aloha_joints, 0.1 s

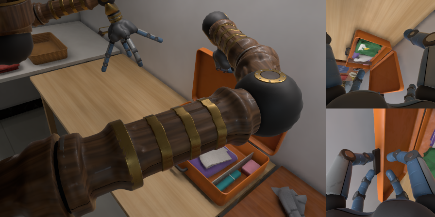R joints 1 98 -95 80 56 -65 -65, 844 262 403, 68 25 -69, -70 50 -51, 51, tips 0 -35 179, 35 0 179, 0 35 179, -35 0 179. L joints 107 75 -78 123 88 -83 -71, 498 569 317, 38 -18 -91, -5 98 -22, 150, tips 0 85 179, 146 0 158, 0 -85 179, -146 0 157. Torso joints 346. Base. Camera 248 -458 850, 30 73 -61, 94 -32 8
[1.865, 1.302, -1.365, 2.146, 1.534, -1.455, -1.238, 0.77, 0.000, 0.085, 0.179, 0.146, 0.000, 0.158, 0.000, -0.085, 0.179, -0.146, 0.000, 0.157, 0.018, 1.709, -1.660, 1.394, 0.975, -1.131, -1.143, 0.26, 0.000, -0.035, 0.179, 0.035, 0.000, 0.179, 0.000, 0.035, 0.179, -0.035, 0.000, 0.179, 0.346, 0.000, 0.000, 0.000]

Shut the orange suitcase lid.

[1.865, 1.302, -1.365, 2.146, 1.534, -1.455, -1.238, 0.77, 0.000, 0.085, 0.179, 0.146, 0.000, 0.158, 0.000, -0.085, 0.179, -0.145, 0.000, 0.157, 0.019, 1.710, -1.658, 1.396, 0.990, -1.140, -1.151, 0.26, 0.000, -0.035, 0.179, 0.036, 0.000, 0.179, 0.000, 0.036, 0.179, -0.033, 0.001, 0.179, 0.346, 0.000, 0.000, 0.000]
